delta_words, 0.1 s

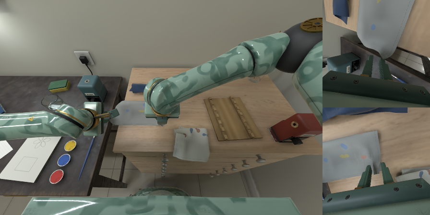R 4 424 249, 0 96 27, 100 0 -1, 26. L -231 439 261, 0 83 56, -1 56 -83, 18. Base. Head 0 55. Camera 1282, 0 82 57, 100 0 0

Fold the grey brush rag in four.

R right 1 up 12 near 1 tipaway 0 L left 12 up 2 away 1 tipnear 1 tipright 1 open 5 B500500500
